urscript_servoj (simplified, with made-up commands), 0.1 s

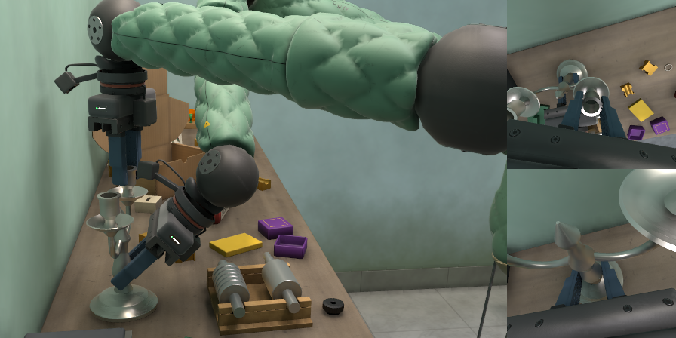R joints -56 142 41 118 51 -67 116, 810 -257 51, 66 -30 -69, -42 -91 0, 30. L joints 102 -5 -90 69 -79 93 -157, 781 -311 184, 0 0 -100, -77 -63 0, 26. Torso joints 506. Base. Camera 1060 518 436, -50 -82 -27, -86 51 2
right: servoj([-0.9833, 2.4841, 0.7169, 2.0652, 0.8944, -1.1676, 2.0314])
right: rq_move(186)
left: servoj([1.7776, -0.0798, -1.5724, 1.2032, -1.3800, 1.6200, -2.7374])
left: rq_move(195)
set_torso([0.506])
set_base([0.000, 0.000, 0.0000])

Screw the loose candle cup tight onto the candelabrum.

right: servoj([-0.9831, 2.4853, 0.7173, 2.0647, 0.8966, -1.1702, 2.0327])
right: rq_move(199)
left: servoj([1.7793, -0.0807, -1.5764, 1.2017, -1.3765, 1.6182, -2.6603])
left: rq_move(172)
set_base([0.000, 0.000, 0.0003])
